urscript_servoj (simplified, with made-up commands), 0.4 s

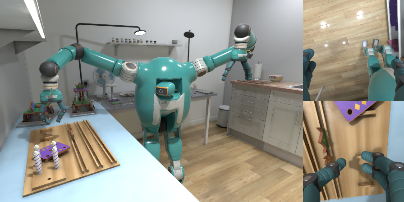R joints 68 121 -78 98 110 -71 65, 296 -616 120, 1 -5 -100, 30 -95 5, 25, tips 0 -21 146, 12 21 147, -12 21 147. L joints 139 99 -99 121 -57 100 -41, 320 316 297, 0 -1 -100, 0 -100 1, 126, tips 0 75 145, 12 -74 147, -12 -74 147. Torso joints 477. Base. Camera 1163 -320 414, -95 19 -25, 20 98 0
right: servoj([1.1908, 2.1078, -1.3657, 1.7117, 1.9132, -1.2441, 1.1365])
right: rq_move(205)
right: set_thumb([0.000, -0.021, 0.146])
right: set_index([0.012, 0.021, 0.147])
right: set_middle([-0.012, 0.021, 0.147])
left: servoj([2.4177, 1.7282, -1.7257, 2.1098, -0.9941, 1.7397, -0.7126])
left: rq_move(0)
left: set_thumb([0.000, 0.075, 0.145])
left: set_index([0.012, -0.074, 0.147])
left: set_middle([-0.012, -0.074, 0.147])
set_torso([0.477])
set_base([0.000, 0.000, 0.0000])

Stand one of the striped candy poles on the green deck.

right: servoj([1.1917, 2.1012, -1.3611, 1.7107, 1.9090, -1.2486, 1.1443])
right: set_index([0.012, 0.020, 0.147])
left: servoj([2.4103, 1.7239, -1.7303, 2.0991, -0.9996, 1.7371, -0.7234])
set_base([0.032, 0.010, 0.0794])
